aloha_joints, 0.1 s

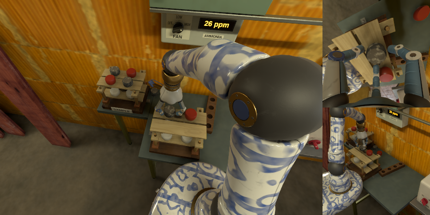R joints -43 15 -5 111 2 54 79, 379 251 1006, -1 0 -100, 73 -68 0, 62, tips 0 -40 146, 34 19 146, -33 19 147. Torso joints 543. Base. Head 18 55. Camera 9 173 1556, 55 17 -82, 30 -95 0
[-0.742, 0.266, -0.091, 1.934, 0.035, 0.947, 1.380, 0.44, 0.000, -0.040, 0.146, 0.034, 0.019, 0.146, -0.033, 0.019, 0.147, 0.543, 0.000, 0.000, 0.000, 0.308, 0.960]

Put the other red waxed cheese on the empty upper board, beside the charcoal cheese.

[-0.729, 0.252, -0.090, 1.840, 0.030, 1.055, 1.345, 0.49, 0.000, -0.043, 0.146, 0.037, 0.021, 0.146, -0.037, 0.021, 0.146, 0.543, 0.000, 0.000, 0.000, 0.308, 0.959]
